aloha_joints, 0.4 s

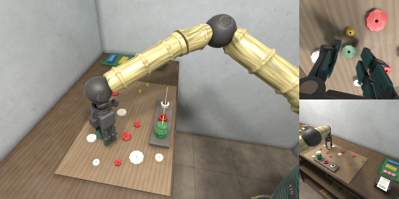R joints 115 13 58 80 -60 -70 -15, 833 55 58, 1 1 -100, -94 34 0, 43. Torso joints 543. Camera 519 374 607, 30 -71 -64, -90 -43 5
[2.005, 0.223, 1.010, 1.401, -1.047, -1.225, -0.259, 0.39, 0.543]

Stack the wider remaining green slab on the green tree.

[1.978, 0.223, 1.005, 1.406, -1.071, -1.204, -0.249, 0.39, 0.543]
